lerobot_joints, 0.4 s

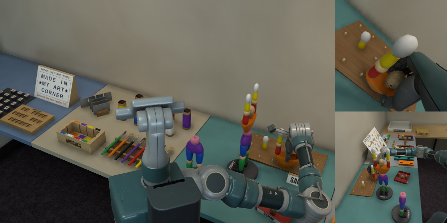R joints -43 62 57 92 61 -64 19, 350 -662 75, 3 4 -100, 78 -63 0, 53, tips 15 14 124, 21 82 126, 4 82 125, -12 83 121, -27 85 109. Torso joints 575. Base. Camera -730 219 1187, 78 -26 -57, -32 -95 -1
{"j1.pos": -42.8, "j2.pos": 61.7, "j3.pos": 57.1, "j4.pos": 91.6, "j5.pos": 60.6, "j6.pos": -64.4, "j7.pos": 18.7, "grip.pos": 56, "thumb_x.pos": 15.1, "thumb_y.pos": 14.0, "thumb_z.pos": 124.1, "index_x.pos": 20.8, "index_y.pos": 82.3, "index_z.pos": 125.5, "middle_x.pos": 4.1, "middle_y.pos": 82.4, "middle_z.pos": 125.2, "ring_x.pos": -12.1, "ring_y.pos": 83.0, "ring_z.pos": 121.3, "little_x.pos": -27.2, "little_y.pos": 84.8, "little_z.pos": 109.5, "t1.pos": 574.9, "forward.pos": 0.0, "left.pos": 0.0, "turn_left.pos": 0.0}

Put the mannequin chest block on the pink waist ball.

{"j1.pos": -42.5, "j2.pos": 61.2, "j3.pos": 55.5, "j4.pos": 91.3, "j5.pos": 60.0, "j6.pos": -62.9, "j7.pos": 18.9, "grip.pos": 29, "thumb_x.pos": 15.0, "thumb_y.pos": 20.0, "thumb_z.pos": 124.2, "index_x.pos": 20.8, "index_y.pos": 71.7, "index_z.pos": 125.6, "middle_x.pos": 4.1, "middle_y.pos": 71.1, "middle_z.pos": 125.4, "ring_x.pos": -12.1, "ring_y.pos": 71.7, "ring_z.pos": 121.4, "little_x.pos": -27.7, "little_y.pos": 74.6, "little_z.pos": 109.1, "t1.pos": 574.9, "forward.pos": -0.1, "left.pos": -0.1, "turn_left.pos": 0.0}
